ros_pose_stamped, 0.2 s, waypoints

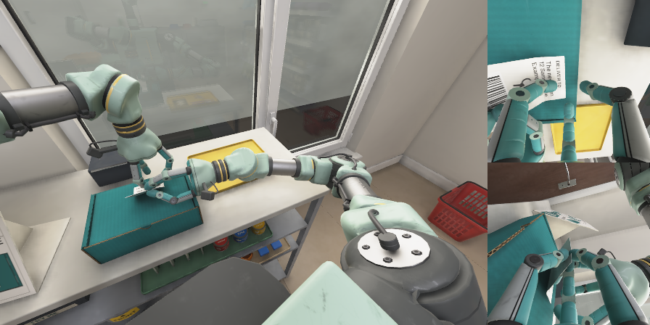R 459 -49 955, 24 97 2, 66 -18 73, 0, tips 0 -8 146, 6 4 146, -6 3 146. L 543 -65 922, 7 -2 -100, 94 34 6, 40, tips 0 28 146, 25 -15 147, -24 -14 147. Base. Camera 95 -52 1287, 61 -44 -65, -59 -81 0
right_pose: {position: {x: 0.4589, y: -0.0485, z: 0.9550}, orientation: {x: -0.333, y: -0.616, z: -0.691, w: 0.181}}
right_gripper: {position: 0.0000}
right_thumb: {thumb_x: 0.0000, thumb_y: -0.0084, thumb_z: 0.1462}
right_index: {index_x: 0.0058, index_y: 0.0041, index_z: 0.1463}
right_middle: {middle_x: -0.0058, middle_y: 0.0033, middle_z: 0.1462}
left_pose: {position: {x: 0.5429, y: -0.0645, z: 0.9218}, orientation: {x: 0.576, y: 0.817, z: 0.014, w: 0.034}}
left_gripper: {position: 0.0404}
left_thumb: {thumb_x: 0.0000, thumb_y: 0.0279, thumb_z: 0.1462}
left_index: {index_x: 0.0250, index_y: -0.0146, index_z: 0.1470}
left_middle: {middle_x: -0.0242, middle_y: -0.0136, middle_z: 0.1465}
base: {forward: 0.0000, left: 0.0000, turn_left: 0.000}

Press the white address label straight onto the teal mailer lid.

right_pose: {position: {x: 0.4591, y: -0.0485, z: 0.9551}, orientation: {x: -0.332, y: -0.616, z: -0.691, w: 0.181}}
right_thumb: {thumb_x: 0.0000, thumb_y: -0.0007, thumb_z: 0.1421}
right_index: {index_x: -0.0045, index_y: -0.0025, index_z: 0.1398}
right_middle: {middle_x: 0.0039, middle_y: -0.0019, middle_z: 0.1402}
left_pose: {position: {x: 0.5429, y: -0.0644, z: 0.9216}, orientation: {x: 0.576, y: 0.817, z: 0.014, w: 0.033}}
left_gripper: {position: 0.0406}
left_thumb: {thumb_x: 0.0000, thumb_y: 0.0280, thumb_z: 0.1462}
left_index: {index_x: 0.0247, index_y: -0.0145, index_z: 0.1469}
left_middle: {middle_x: -0.0245, middle_y: -0.0137, middle_z: 0.1466}
base: {forward: -0.0001, left: -0.0001, turn_left: 0.000}
